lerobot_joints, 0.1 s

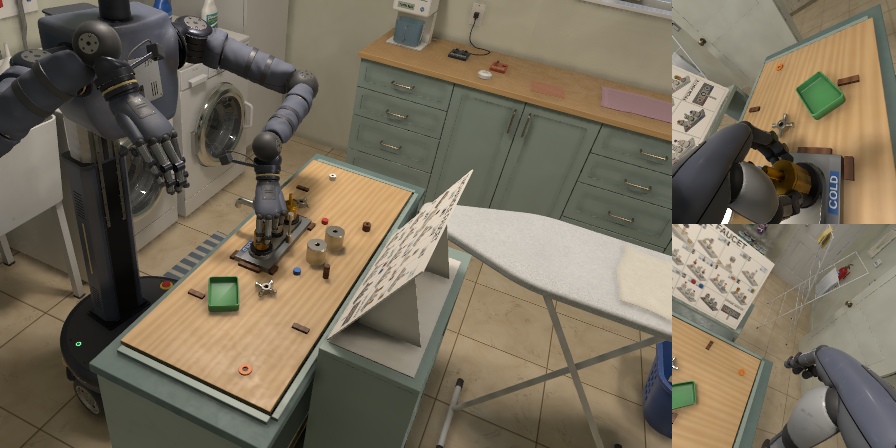R joints 83 57 -44 107 -110 103 -142, 529 -306 1259, 0 0 -100, 100 0 0, 96, tips 15 -12 123, 21 106 124, 4 106 125, -13 107 122, -28 104 102. L joints 73 31 -92 103 52 -52 37, 521 7 935, -1 0 -100, -71 70 0, 33, tips 16 -23 124, 24 -70 125, 6 -71 126, -10 -42 56, -22 -41 51. Torso joints 762. Base. Camera 1194 -857 1774, -39 72 -58, 83 55 12
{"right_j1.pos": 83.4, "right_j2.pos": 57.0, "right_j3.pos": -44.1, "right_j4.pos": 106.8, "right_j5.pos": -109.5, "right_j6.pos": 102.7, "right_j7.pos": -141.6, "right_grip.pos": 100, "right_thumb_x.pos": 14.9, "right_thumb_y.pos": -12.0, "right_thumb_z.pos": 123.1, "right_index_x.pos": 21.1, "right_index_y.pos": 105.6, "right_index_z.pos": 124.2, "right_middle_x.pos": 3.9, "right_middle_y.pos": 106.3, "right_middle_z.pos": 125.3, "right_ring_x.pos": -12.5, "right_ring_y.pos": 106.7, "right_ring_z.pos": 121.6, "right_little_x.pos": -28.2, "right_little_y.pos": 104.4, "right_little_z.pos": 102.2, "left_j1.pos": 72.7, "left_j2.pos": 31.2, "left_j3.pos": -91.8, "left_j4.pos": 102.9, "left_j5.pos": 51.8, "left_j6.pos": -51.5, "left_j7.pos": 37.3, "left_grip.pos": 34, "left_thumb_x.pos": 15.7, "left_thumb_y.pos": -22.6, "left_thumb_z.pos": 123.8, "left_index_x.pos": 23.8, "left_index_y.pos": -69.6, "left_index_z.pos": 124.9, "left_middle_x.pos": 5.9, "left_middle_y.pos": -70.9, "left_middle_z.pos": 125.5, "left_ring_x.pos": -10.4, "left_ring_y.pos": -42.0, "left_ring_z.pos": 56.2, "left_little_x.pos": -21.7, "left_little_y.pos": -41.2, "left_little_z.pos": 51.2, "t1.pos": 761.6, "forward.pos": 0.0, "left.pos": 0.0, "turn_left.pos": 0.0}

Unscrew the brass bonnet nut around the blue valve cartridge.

{"right_j1.pos": 83.4, "right_j2.pos": 56.9, "right_j3.pos": -44.2, "right_j4.pos": 106.8, "right_j5.pos": -109.6, "right_j6.pos": 102.8, "right_j7.pos": -141.6, "right_grip.pos": 100, "right_thumb_x.pos": 14.9, "right_thumb_y.pos": -12.0, "right_thumb_z.pos": 123.1, "right_index_x.pos": 21.1, "right_index_y.pos": 105.6, "right_index_z.pos": 124.3, "right_middle_x.pos": 3.9, "right_middle_y.pos": 106.3, "right_middle_z.pos": 125.3, "right_ring_x.pos": -12.6, "right_ring_y.pos": 106.7, "right_ring_z.pos": 121.6, "right_little_x.pos": -28.2, "right_little_y.pos": 104.3, "right_little_z.pos": 102.2, "left_j1.pos": 68.6, "left_j2.pos": 27.2, "left_j3.pos": -88.6, "left_j4.pos": 105.9, "left_j5.pos": 36.3, "left_j6.pos": -69.7, "left_j7.pos": 65.4, "left_grip.pos": 19, "left_thumb_x.pos": 16.6, "left_thumb_y.pos": -41.3, "left_thumb_z.pos": 118.9, "left_index_x.pos": 22.4, "left_index_y.pos": -60.7, "left_index_z.pos": 122.8, "left_middle_x.pos": 6.3, "left_middle_y.pos": -57.8, "left_middle_z.pos": 121.3, "left_ring_x.pos": -10.6, "left_ring_y.pos": -42.2, "left_ring_z.pos": 55.9, "left_little_x.pos": -21.2, "left_little_y.pos": -41.2, "left_little_z.pos": 51.2, "t1.pos": 761.6, "forward.pos": 0.0, "left.pos": 0.0, "turn_left.pos": 0.0}
